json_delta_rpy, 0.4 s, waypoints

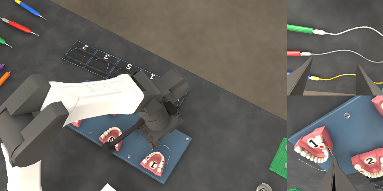R 380 -429 43, 23 -22 -95, 26 95 -16, 0. L 399 293 113, -2 -1 -100, -1 100 -1, 75. Camera 19 -637 931, 44 31 -84, 62 -79 4

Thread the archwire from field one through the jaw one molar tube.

{"right": {"position": {"x": -5.0, "y": -0.1, "z": -0.9}, "rotation": {"roll": -0.2, "pitch": 1.2, "yaw": 0.1}}, "left": {"position": {"x": 0.0, "y": -0.1, "z": 0.0}}}
